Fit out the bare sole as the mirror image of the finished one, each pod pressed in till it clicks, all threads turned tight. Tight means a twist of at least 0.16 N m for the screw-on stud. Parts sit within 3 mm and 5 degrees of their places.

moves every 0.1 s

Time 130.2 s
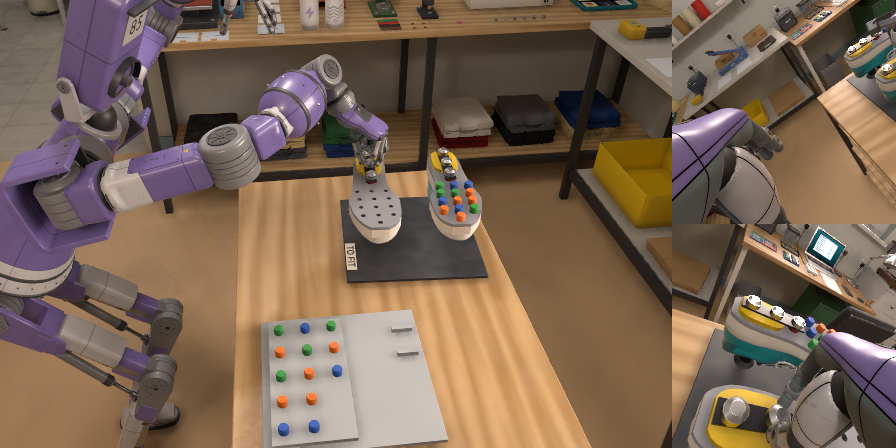C537 R515684554500600500595500468009t514530624i515563625m507545562r490543556e449648499 L443637632500600500400500490096t515512623i521394624m504394625r487393622e382645662

hold
hold
R500502499t501510497i501490497
R500503500t500504499i500497499
R496503501500497501500t500499500i500501500
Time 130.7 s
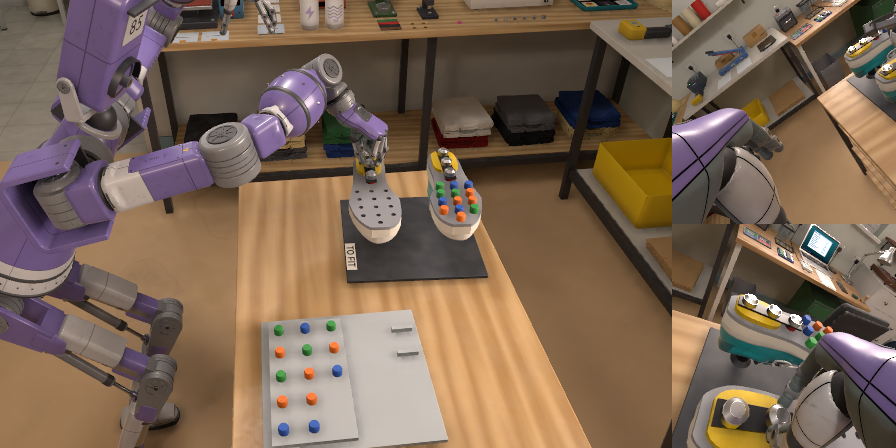C537 R515684554501600500594499466010t514530624i515564625m507545562r490543556e449648500 L443637632500600500400500490096t515512623i521394624m504394625r487393622e382644662

R492503500500494501500t500499500i500501500
R488503493500493500500t500497500i500500499
R489501485501493500500t500496500i500498499
R506501485501493501500t500495500i500499499m500499502r500499502e500500482
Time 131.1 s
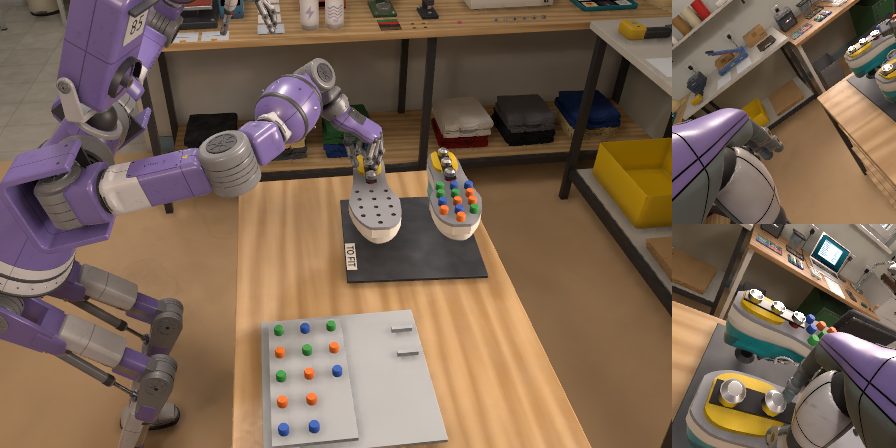C537 R511684551501600500597499475014t514528624i514569625m507545562r490543556e449648492 L443637632500600500400500490096t515512623i521394624m504394625r487393622e382645662

R525501491500493501500i501500500m500499506r500499505e500499502
R521500506500493500500t501498500m500500507r500498506
R506500519500493500500m500500506r500499506
R502499524500493499500m500500502r500499505
